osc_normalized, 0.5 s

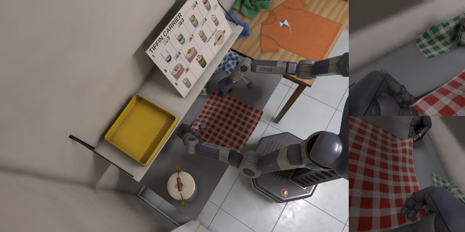R 565 -38 23, 0 -1 -100, 48 88 0, 31, tips 15 24 124, 24 70 125, 7 70 125, -10 40 66, -21 40 58. L 627 270 27, -6 -34 -94, -99 17 0, 0, tips 15 -40 125, 25 -49 125, 8 -48 125, -10 -43 56, -22 -42 51. Base. Camera 296 580 1484, 29 -21 -93, -82 -56 -13

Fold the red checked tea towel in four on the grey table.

[0.040, -0.011, 0.183, -0.002, 0.001, -0.082, 0.33, 0.000, -0.007, 0.000, 0.000, 0.000, 0.000, 0.000, 0.007, 0.000, 0.000, 0.000, 0.000, 0.003, -0.007, 0.008, 0.000, 0.000, 0.000, 0.000, 0.000, 0.000, 1.00, 0.000, 0.000, 0.000, 0.000, 0.000, 0.000, 0.000, 0.000, 0.000, 0.000, 0.000, 0.000, 0.000, 0.000, 0.000, 0.000, 0.000, 0.000]
